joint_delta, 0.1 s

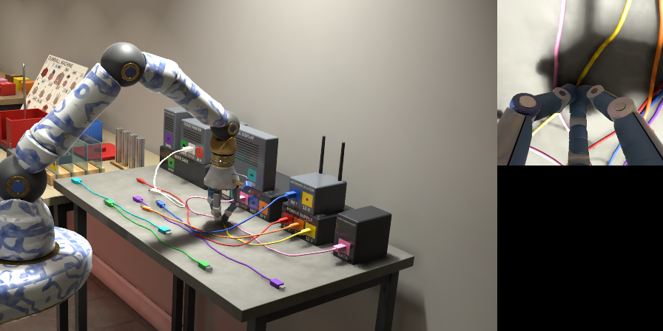R joints 25 35 22 94 -12 53 -159, 554 -70 21, 3 4 -100, -93 36 -1, 0, tips 0 -11 147, 5 1 148, -5 0 148. Torso joints 415. Base. Camera -424 -1419 653, 59 75 -28, 80 -60 6

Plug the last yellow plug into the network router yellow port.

R500502499501499497501528t500521487i471486477m529486477 B500500500
